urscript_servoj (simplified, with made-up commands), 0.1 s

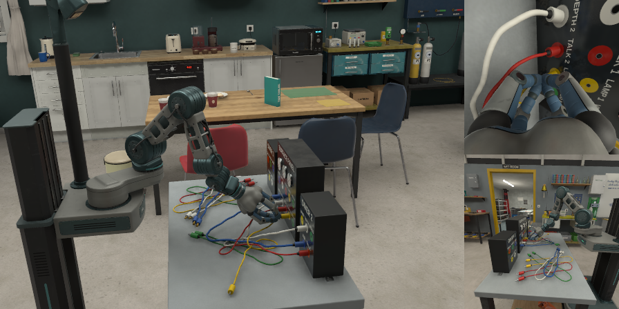R joints -32 69 40 131 -33 -29 1, 643 -45 63, 76 1 -65, 46 -70 54, 0, tips 0 -10 157, 10 0 159, 0 9 159, -10 0 157. Torso joints 588. Base. Camera 348 -1524 862, 9 93 -35, 99 -11 -3
servoj([-0.5601, 1.2107, 0.7006, 2.2784, -0.5676, -0.5107, 0.0174])
rq_move(255)
set_thumb([0.000, -0.010, 0.157])
set_index([0.010, 0.000, 0.159])
set_middle([0.000, 0.009, 0.159])
set_ring([-0.010, 0.000, 0.157])
set_torso([0.588])
set_base([0.000, 0.000, 0.0000])

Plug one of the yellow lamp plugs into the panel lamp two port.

servoj([-0.5581, 1.2303, 0.6845, 2.3067, -0.5911, -0.5129, -0.0130])
rq_move(199)
set_thumb([0.000, -0.029, 0.157])
set_index([0.030, 0.000, 0.158])
set_middle([0.000, 0.030, 0.157])
set_ring([-0.029, 0.000, 0.158])
